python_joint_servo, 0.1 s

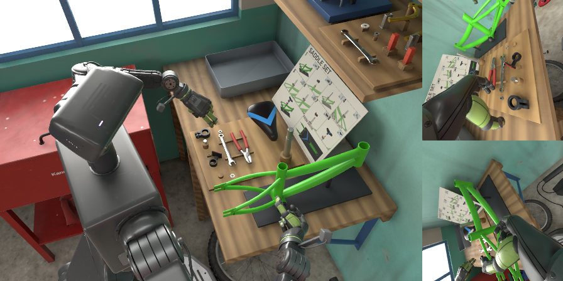R joints 3 60 -15 122 85 -37 104, 437 -164 998, 21 98 2, 63 -12 -76, 38, tips 16 7 121, 16 77 109, 6 44 74, -10 40 66, -21 39 59. L joints 13 79 -30 106 95 -39 -62, 437 365 882, 32 14 -94, -41 91 0, 66, tips 15 -6 124, 24 -88 126, 6 -87 125, -10 -40 66, -21 -39 60. Torso joints 445. Base. Camera 31 -550 1898, 28 59 -75, 88 -47 -5
right.servo_j([0.053, 1.049, -0.263, 2.126, 1.485, -0.648, 1.820])
right.gripper.move(0.038)
right.move_thumb(0.016, 0.007, 0.121)
right.move_index(0.016, 0.077, 0.109)
right.move_middle(0.006, 0.044, 0.074)
right.move_ring(-0.010, 0.040, 0.066)
right.move_little(-0.021, 0.039, 0.059)
left.servo_j([0.235, 1.378, -0.526, 1.858, 1.654, -0.685, -1.077])
left.gripper.move(0.066)
left.move_thumb(0.015, -0.006, 0.124)
left.move_index(0.024, -0.088, 0.126)
left.move_middle(0.006, -0.087, 0.125)
left.move_ring(-0.010, -0.040, 0.066)
left.move_little(-0.021, -0.039, 0.060)
torso.move(0.445)
base.move(0.000, 0.000, 0.000)

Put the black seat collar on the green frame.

right.gripper.move(0.025)
right.move_thumb(0.016, 0.017, 0.106)
right.move_index(0.017, 0.068, 0.107)
right.move_little(-0.021, 0.039, 0.060)
left.servo_j([0.233, 1.350, -0.540, 1.839, 1.624, -0.685, -1.079])
left.gripper.move(0.063)
left.move_thumb(0.015, -0.007, 0.124)
left.move_index(0.024, -0.089, 0.126)
left.move_middle(0.007, -0.087, 0.125)
left.move_little(-0.021, -0.039, 0.059)
